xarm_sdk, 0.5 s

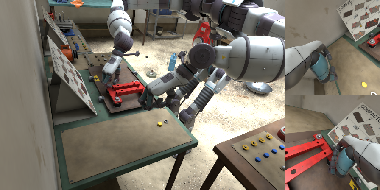R 693 31 50, 0 0 -100, 87 50 0, 11, tips 24 36 133, 26 81 135, 9 54 93. L 649 418 175, 0 -1 -100, -100 9 0, 16, tips 24 -33 133, 26 -84 135, 9 -54 93. Base. Camera 979 856 608, -42 -70 -57, -89 44 12
right.set_servo_cartesian([693.0, 30.6, 49.6, -179.9, 0.3, 120.1])
right.set_gripper_position(77)
right.move_thumb(24.2, 36.4, 133.2)
right.move_index(26.1, 80.9, 135.2)
right.move_middle(8.8, 54.2, 92.8)
left.set_servo_cartesian([649.2, 418.4, 174.5, -179.7, -0.3, -94.9])
left.set_gripper_position(115)
left.move_thumb(24.1, -32.6, 132.9)
left.move_index(25.9, -84.0, 135.1)
left.move_middle(8.5, -54.1, 92.7)
base.move(0.0, 0.0, 0.0)

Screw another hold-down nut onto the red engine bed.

right.set_servo_cartesian([712.1, 34.3, 49.5, -180.0, 0.1, 120.1])
right.set_gripper_position(73)
right.move_index(26.0, 79.9, 135.2)
right.move_middle(8.8, 54.0, 92.3)
left.set_servo_cartesian([649.0, 417.0, 175.2, -179.7, -0.2, -94.9])
left.set_gripper_position(112)
left.move_thumb(24.1, -32.4, 132.9)
left.move_index(26.0, -84.0, 135.0)
left.move_middle(8.5, -53.9, 92.2)
base.move(0.0, -0.3, -0.1)
